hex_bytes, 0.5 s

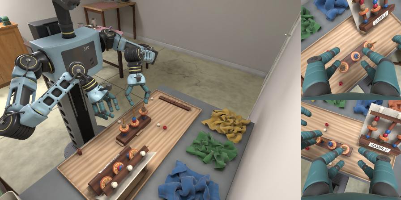R -158 526 560, 50 85 -15, -28 -1 -96, 34, tips 19 -25 131, 19 25 131, -19 25 131, -19 -25 131. L -44 534 648, 12 86 -50, -97 0 -23, 50, tips 19 33 131, 19 -33 131, -19 -34 131, -19 34 131. Base. Camera 736, 2 63 78, 100 -2 0

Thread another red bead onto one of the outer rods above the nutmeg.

7912BDA2E8488C878DB1E80080080080080080080080080080080080072A4074908008008008C8800800800800800800800800800800800800800800800
